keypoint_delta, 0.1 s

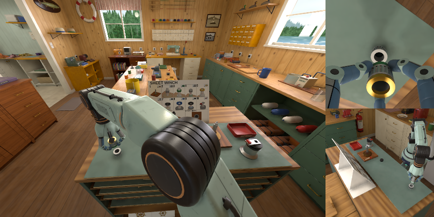R -235 432 334, -1 100 0, -100 0 -6, 29, tips 0 -21 146, 20 11 146, -20 11 146. Base. Head -2 34. Camera 523, 0 57 82, 100 0 0

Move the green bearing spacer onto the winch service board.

R502525500484500499514501501t500508497i489493495m510494496 B500500500
